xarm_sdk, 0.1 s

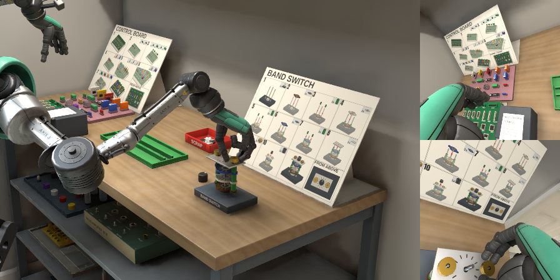R 249 -724 973, -1 1 -100, 50 -86 -1, 20, tips 14 30 124, 24 64 125, 6 66 125, -10 40 61, -21 40 56. L 506 -67 1128, 0 0 -100, -100 0 0, 96, tips 15 12 123, 21 -106 124, 4 -106 125, -13 -107 122, -28 -104 102. Base. Camera -1092 -1107 1525, 89 30 -34, 32 -95 1
right.set_servo_cartesian([249.5, -723.9, 972.7, -179.2, 0.3, 30.2])
right.set_gripper_position(178)
right.move_thumb(13.9, 30.3, 123.8)
right.move_index(24.0, 64.3, 124.7)
right.move_middle(6.1, 66.3, 124.9)
right.move_ring(-9.6, 39.6, 61.3)
right.move_little(-21.5, 39.6, 55.8)
left.set_servo_cartesian([505.7, -66.6, 1127.6, 180.0, 0.0, -90.0])
left.set_gripper_position(850)
left.move_thumb(15.1, 12.0, 123.1)
left.move_index(21.1, -105.7, 124.2)
left.move_middle(4.0, -106.2, 125.3)
left.move_ring(-12.5, -106.9, 121.5)
left.move_little(-28.2, -104.4, 102.2)
base.move(0.0, 0.0, 0.0)

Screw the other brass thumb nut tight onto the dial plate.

right.set_servo_cartesian([248.6, -724.6, 972.1, -179.4, -0.2, 60.2])
right.set_gripper_position(203)
right.move_thumb(14.4, 29.8, 124.3)
right.move_index(23.9, 64.8, 125.2)
right.move_middle(6.2, 66.3, 125.4)
right.move_ring(-9.6, 40.1, 64.3)
right.move_little(-21.5, 39.1, 58.3)
left.set_servo_cartesian([506.4, -66.6, 1127.3, 180.0, 0.0, -90.0])
base.move(-0.1, 0.0, 0.0)
